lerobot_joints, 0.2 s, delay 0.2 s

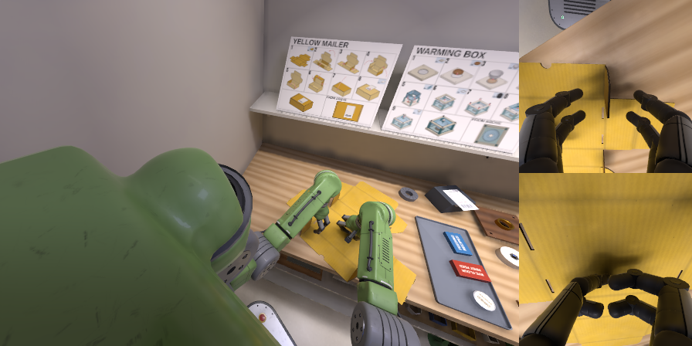R joints -31 26 27 43 30 -100 -33, 593 103 18, 21 10 -97, -9 99 8, 0, tips 0 2 147, 18 11 108, -18 11 108, -18 -11 108. L joints 5 -20 67 64 57 -145 -33, 466 231 67, 0 0 -100, -8 100 0, 73, tips 18 48 147, 18 -41 147, -18 -38 147, -18 41 147. Torso joints 759. Base. Head 54 46. Camera 75 65 747, 40 56 -72, 81 -58 0
{"right_j1.pos": -30.8, "right_j2.pos": 26.5, "right_j3.pos": 26.7, "right_j4.pos": 43.4, "right_j5.pos": 29.7, "right_j6.pos": -100.3, "right_j7.pos": -33.0, "right_grip.pos": 0, "right_thumb_x.pos": -0.2, "right_thumb_y.pos": 1.7, "right_thumb_z.pos": 146.5, "right_index_x.pos": 18.4, "right_index_y.pos": 11.1, "right_index_z.pos": 107.9, "right_middle_x.pos": -18.4, "right_middle_y.pos": 11.0, "right_middle_z.pos": 108.2, "right_ring_x.pos": -18.4, "right_ring_y.pos": -11.0, "right_ring_z.pos": 108.2, "left_j1.pos": 5.0, "left_j2.pos": -20.0, "left_j3.pos": 67.5, "left_j4.pos": 63.8, "left_j5.pos": 57.5, "left_j6.pos": -144.6, "left_j7.pos": -33.1, "left_grip.pos": 58, "left_thumb_x.pos": 18.3, "left_thumb_y.pos": 48.2, "left_thumb_z.pos": 146.9, "left_index_x.pos": 18.4, "left_index_y.pos": -40.6, "left_index_z.pos": 146.9, "left_middle_x.pos": -18.4, "left_middle_y.pos": -38.5, "left_middle_z.pos": 146.7, "left_ring_x.pos": -18.4, "left_ring_y.pos": 40.7, "left_ring_z.pos": 146.9, "t1.pos": 759.0, "forward.pos": 0.0, "left.pos": 0.0, "turn_left.pos": 0.0, "pan.pos": 54.2, "tilt.pos": 46.3}

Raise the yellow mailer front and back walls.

{"right_j1.pos": -30.8, "right_j2.pos": 27.6, "right_j3.pos": 24.6, "right_j4.pos": 41.6, "right_j5.pos": 29.0, "right_j6.pos": -98.5, "right_j7.pos": -33.9, "right_grip.pos": 5, "right_thumb_x.pos": 4.7, "right_thumb_y.pos": -11.5, "right_thumb_z.pos": 153.6, "right_index_x.pos": 18.4, "right_index_y.pos": 11.9, "right_index_z.pos": 108.5, "right_middle_x.pos": -18.4, "right_middle_y.pos": 10.8, "right_middle_z.pos": 107.8, "right_ring_x.pos": -18.4, "right_ring_y.pos": -10.8, "right_ring_z.pos": 107.8, "left_j1.pos": 5.2, "left_j2.pos": -19.6, "left_j3.pos": 67.4, "left_j4.pos": 63.4, "left_j5.pos": 57.6, "left_j6.pos": -144.8, "left_j7.pos": -33.1, "left_grip.pos": 35, "left_thumb_x.pos": 18.3, "left_thumb_y.pos": 31.6, "left_thumb_z.pos": 146.9, "left_index_x.pos": 18.4, "left_index_y.pos": -27.6, "left_index_z.pos": 147.0, "left_middle_x.pos": -18.4, "left_middle_y.pos": -26.6, "left_middle_z.pos": 146.8, "left_ring_x.pos": -18.4, "left_ring_y.pos": 28.7, "left_ring_z.pos": 146.9, "t1.pos": 758.0, "forward.pos": 0.1, "left.pos": 0.0, "turn_left.pos": 0.0, "pan.pos": 54.2, "tilt.pos": 46.3}
